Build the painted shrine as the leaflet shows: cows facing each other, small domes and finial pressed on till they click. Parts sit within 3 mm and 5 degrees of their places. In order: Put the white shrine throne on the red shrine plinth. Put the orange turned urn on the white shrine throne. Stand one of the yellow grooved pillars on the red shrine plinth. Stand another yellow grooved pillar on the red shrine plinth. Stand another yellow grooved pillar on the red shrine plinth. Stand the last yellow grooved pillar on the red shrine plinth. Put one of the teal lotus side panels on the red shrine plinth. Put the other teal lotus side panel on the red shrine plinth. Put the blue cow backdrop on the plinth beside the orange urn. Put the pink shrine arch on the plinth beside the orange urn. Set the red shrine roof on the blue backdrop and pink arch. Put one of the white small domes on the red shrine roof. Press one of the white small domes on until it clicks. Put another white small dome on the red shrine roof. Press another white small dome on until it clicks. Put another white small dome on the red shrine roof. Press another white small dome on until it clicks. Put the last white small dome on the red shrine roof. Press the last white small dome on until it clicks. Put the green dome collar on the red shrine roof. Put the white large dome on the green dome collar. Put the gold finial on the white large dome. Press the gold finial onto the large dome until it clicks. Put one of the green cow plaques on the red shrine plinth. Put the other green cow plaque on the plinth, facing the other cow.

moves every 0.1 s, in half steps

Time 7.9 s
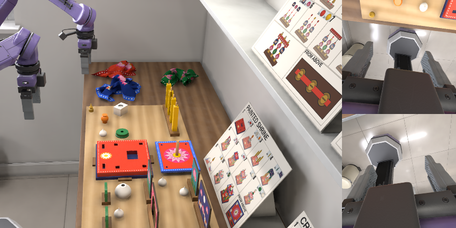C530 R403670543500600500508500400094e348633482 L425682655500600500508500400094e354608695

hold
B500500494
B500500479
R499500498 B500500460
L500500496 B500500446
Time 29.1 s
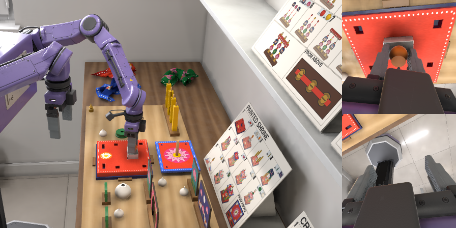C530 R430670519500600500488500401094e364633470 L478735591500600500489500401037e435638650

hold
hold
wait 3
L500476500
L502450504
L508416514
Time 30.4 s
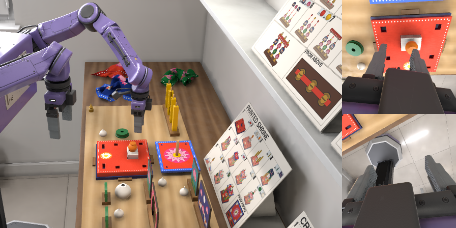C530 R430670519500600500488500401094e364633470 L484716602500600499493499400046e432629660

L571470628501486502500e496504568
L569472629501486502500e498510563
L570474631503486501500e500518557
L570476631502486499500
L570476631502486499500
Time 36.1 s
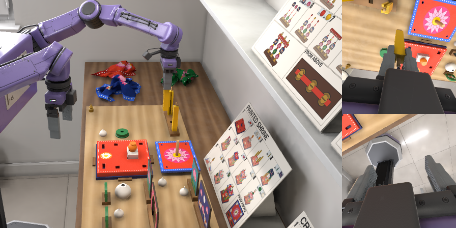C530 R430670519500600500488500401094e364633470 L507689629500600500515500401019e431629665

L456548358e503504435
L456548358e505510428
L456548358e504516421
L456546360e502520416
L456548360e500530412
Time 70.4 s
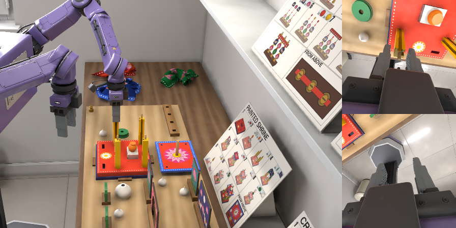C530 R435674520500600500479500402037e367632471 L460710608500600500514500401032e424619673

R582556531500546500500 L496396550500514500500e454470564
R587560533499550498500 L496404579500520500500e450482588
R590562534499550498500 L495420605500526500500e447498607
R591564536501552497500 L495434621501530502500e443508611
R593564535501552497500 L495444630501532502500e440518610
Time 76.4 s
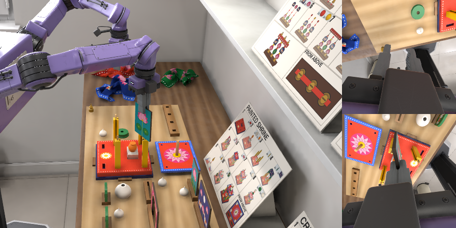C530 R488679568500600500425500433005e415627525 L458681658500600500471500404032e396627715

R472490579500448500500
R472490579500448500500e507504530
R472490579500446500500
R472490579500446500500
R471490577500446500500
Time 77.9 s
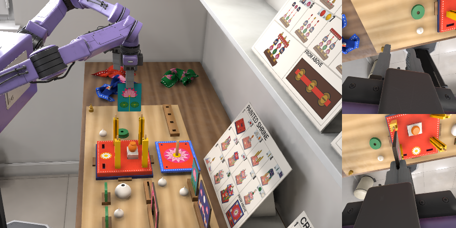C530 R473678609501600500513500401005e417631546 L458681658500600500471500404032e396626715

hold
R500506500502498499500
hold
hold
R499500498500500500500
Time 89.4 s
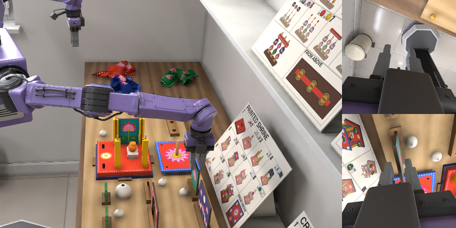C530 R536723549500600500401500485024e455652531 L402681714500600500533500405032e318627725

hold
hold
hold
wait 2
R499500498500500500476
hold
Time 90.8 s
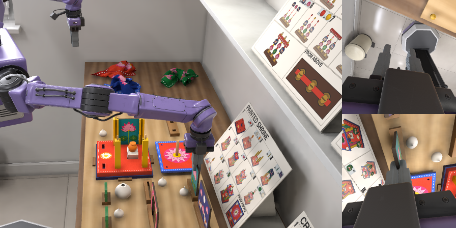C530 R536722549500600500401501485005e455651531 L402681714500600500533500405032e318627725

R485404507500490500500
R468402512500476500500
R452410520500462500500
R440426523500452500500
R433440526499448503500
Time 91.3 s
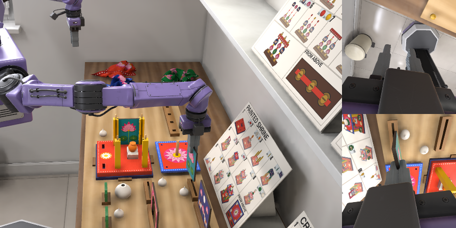C530 R530705552501600500405501470005e451644523 L402681714500600500533500405032e318627725

R431448527499446503500
R430452529499446503500
R430454529501446502500
R430454529501446502500
R429456528501446502500e475504463
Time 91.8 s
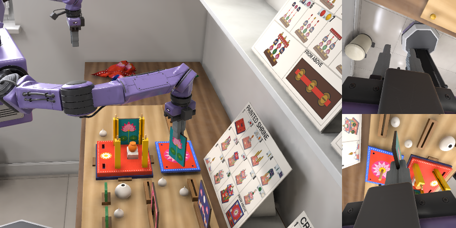C530 R517696557501600500421501439005e444642514 L402681714500600500533500405032e318627725

R429454528498444501500e476506467
R429454528498444501500
R429454528498444501500
R430454529501446502500
R430454529501446502500
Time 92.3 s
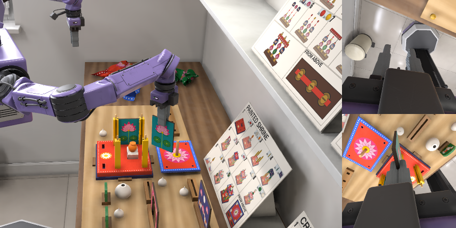C530 R504687562501600500448501415005e440643508 L402681714500600500533500405032e318627725

R430456529501446502500
R429456528499444503500
R429456528499446503500
R429454528499446503500
R430458529499446503500
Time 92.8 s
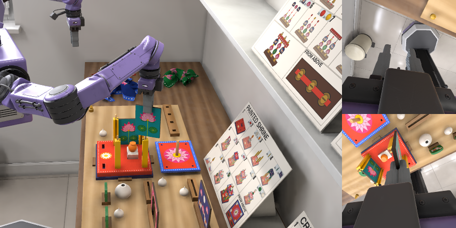C530 R491678567501600500481500402005e437642505 L402681714500600500533500405032e318627725

R430464529501446502500
R435488527501450502500
R444512523500456500500
R463534515
R479542507500484500500
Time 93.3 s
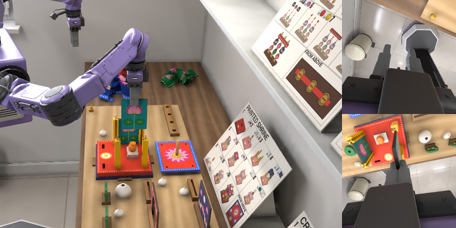C530 R479676572501600500512500401005e436643503 L402681714500600500533500405032e318627725

R491534504
R496520502
hold
hold
hold
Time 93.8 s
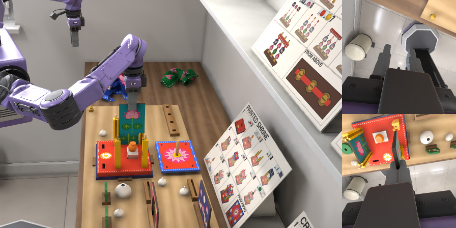C530 R478681572500600500515500401005e435645502 L402681714500600500533500405032e318627725

hold
R500510500499500503500
R499522498e504514500
R499532498
R499536498
R500532500
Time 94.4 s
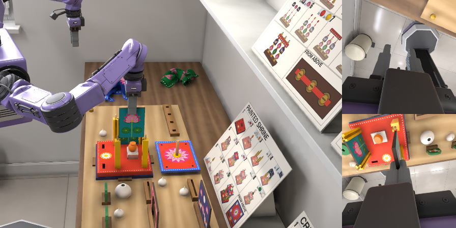C530 R478685572499600500515500401005e436647502 L402681714500600500533500405032e318627725

R500530500
R498536501
R500550500
R500570500
R500586500
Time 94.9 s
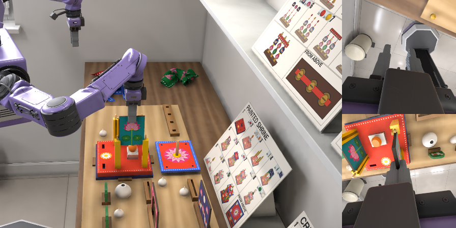C530 R478694572499600500515500401005e436649501 L402681714500600500533500405032e318627725

R500596500
R499600498
R500594500
R497586499
R498566501
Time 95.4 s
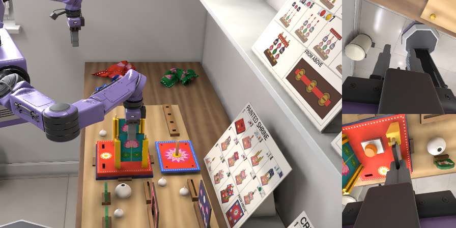C530 R478713572499600500515500401005e436654500 L402681714500600500533500405032e318627725

R499548498
R500526500
hold
hold
hold
R500500500500500500513
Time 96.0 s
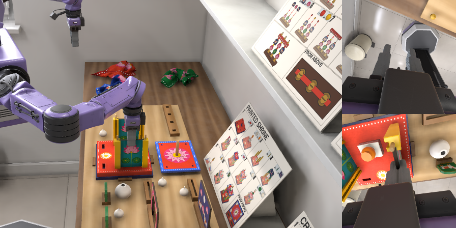C530 R478717572499600500515500401005e436655500 L402681714500600500533500405032e318627725

hold
hold
hold
hold
hold
R500476500
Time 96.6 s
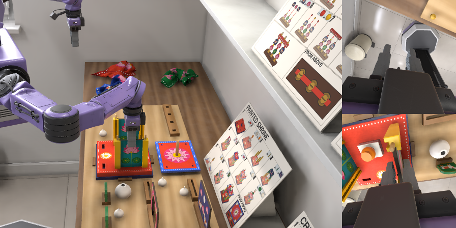C530 R478717572499600500515500401018e436655500 L402681714500600500533500405032e318627725

R499448503500498500500
R494414511500488500500
R488392523500476500500
R481388535500464500500
R479394545500456500500e519458527
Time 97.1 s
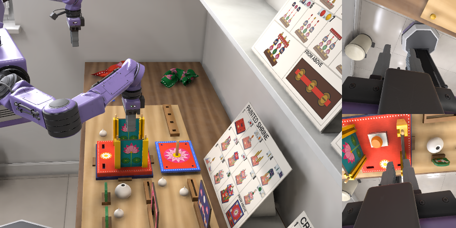C530 R476701575500600500527500404018e436651501 L402681714500600500533500405032e318627725

R476404548500450500500
R475412551500448500500
R478422547500450500500
R478430543500456500500
R483446534500466500500
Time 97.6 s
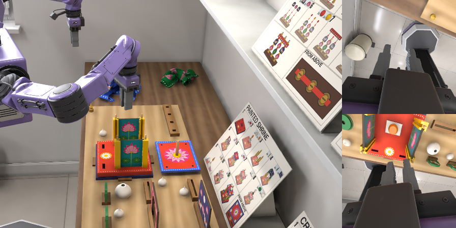C530 R472685584500600500556500417018e440642507 L402681714500600500533500405032e318627725

R487460524500476500500
R493476514500486500500
hold
hold
hold
hold
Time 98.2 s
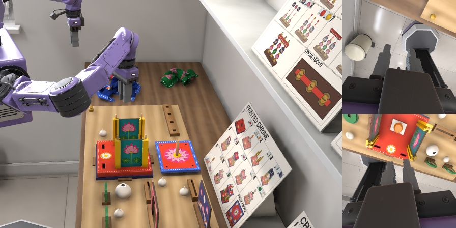C530 R471681587500600500563500422018e440639510 L402681714500600500533500405032e318627725

B500500505
B500500517
B500500531
R499500503 B500500535
L497500503 B500500524
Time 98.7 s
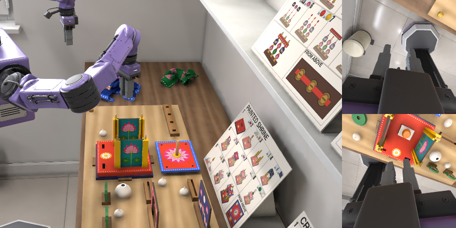C530 R471681597500600500569500427018e446639517 L393681719500600500540500408032e310627723

hold
hold
L504498494
hold
hold
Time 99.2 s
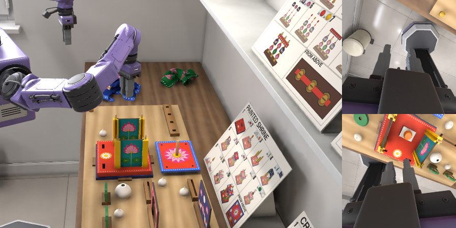C530 R471681597500600500569500428018e447639518 L392680719500600500540500408032e308627722

hold
hold
R499500498
hold
hold
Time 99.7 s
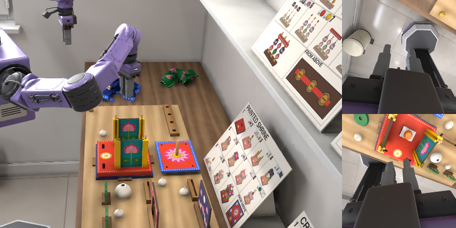C530 R471681598500600500569500428018e447639518 L392680719500600500540500408032e308627722

hold
R501500497500500500506
R513506481498494501500
R528514461497488503500
R549526434494480507500
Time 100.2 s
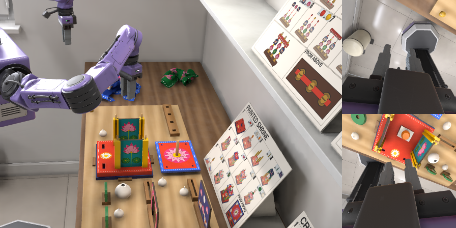C530 R473682595499600499571500430024e447640517 L392681719500600500540500408032e308627722

R566534413491474509500
R577540397489470509500
R581542389488468508500
R583542383488466508500
R585542383485466507500
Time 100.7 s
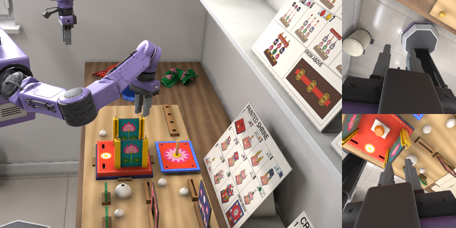C530 R488689575494600492584501446024e445647511 L392681719500600500540500408032e308627722

R587542382485466507500
R587544382485466507500
R587542382485464505500
R587544382485464505500e504522500
R589542381484464503500
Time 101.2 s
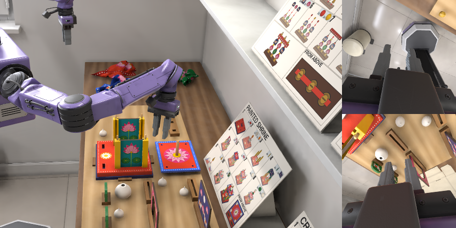C530 R505697553493598482594501466024e444651510 L392681719500600500540500408032e308627722

R589542381484466503500
R590542383484466503500
R590542383483466501500
R590542383485464500500
R592540382484464498500
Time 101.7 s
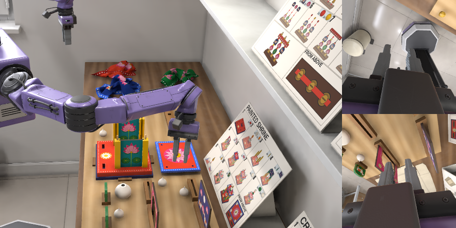C530 R522706531495596471599501488024e447653513 L392681719500600500540500408032e308627722

R592540382484464498500
R591538385484464498500
R584536394485466496500
R574532407487470495500
R560524429489476496500
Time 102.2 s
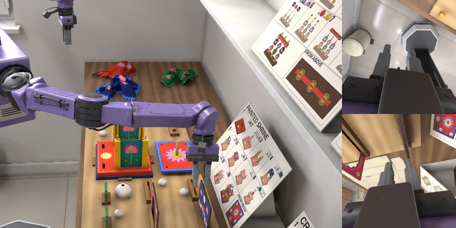C530 R538713511502593463600501509024e453654521 L392681719500600500540500408032e308627722

R544516447491482495500
R528508470
hold
hold
hold
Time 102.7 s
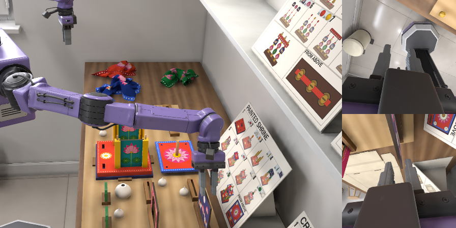C530 R542715505506591460599500515024e455656525 L392681719500600500540500408032e308627722

hold
R504520498498500501500
R504538498
R504548498
R503544501e508524507
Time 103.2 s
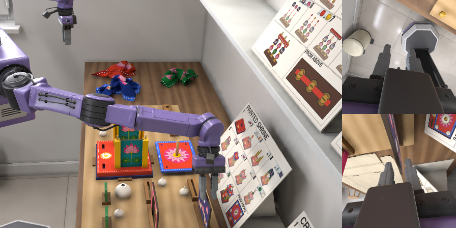C530 R543720505506591459599501515024e456658527 L392681719500600500540500408032e308627722

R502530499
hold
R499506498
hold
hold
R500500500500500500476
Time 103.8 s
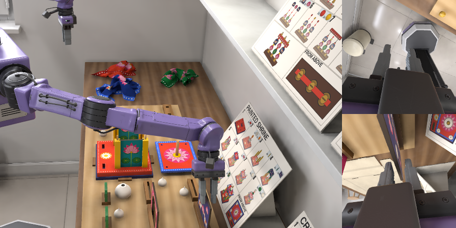C530 R543723505506591459599500515024e457660527 L392681719500600500540500408032e308626722

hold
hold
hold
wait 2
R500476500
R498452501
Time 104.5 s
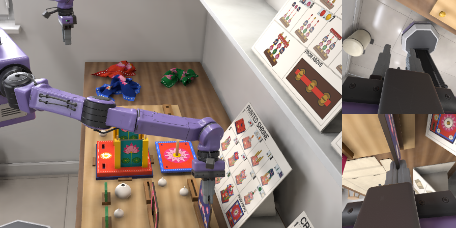C530 R543722505506591459599500515005e457660527 L392681719500600500540500408032e308626722

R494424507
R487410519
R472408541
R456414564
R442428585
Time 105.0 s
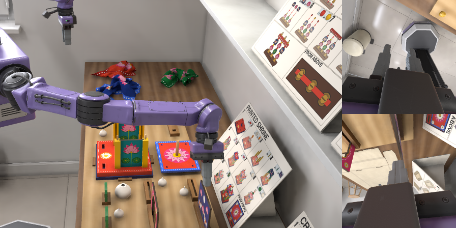C530 R541709508506591459599500515000e453654521 L392681719500600500540500408032e308626722

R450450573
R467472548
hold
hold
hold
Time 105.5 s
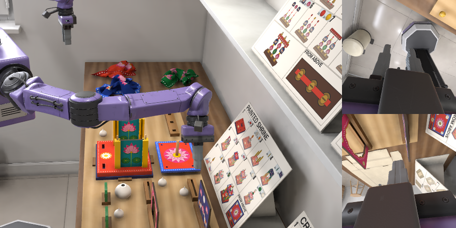C530 R534701519506591459599500515000e450652517 L392681719500600500540500408032e308626722

hold
hold
R506510489500500500524
R515524476
R528544455
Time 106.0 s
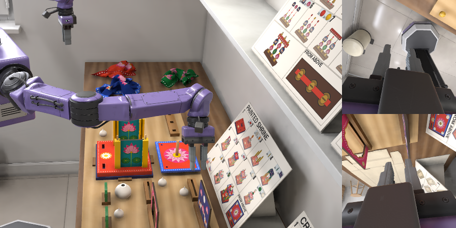C530 R534702518506591459599500515024e450652517 L392681719500600500540500408032e308626722

R535556442
R538560439
R535556442
R528544455
R520532467
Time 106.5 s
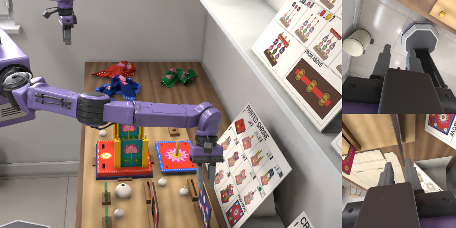C530 R541712507505591459599501515024e454655523 L392681719500600500540500408032e308626722

R513518481
R507510490501500497500
hold
hold
hold
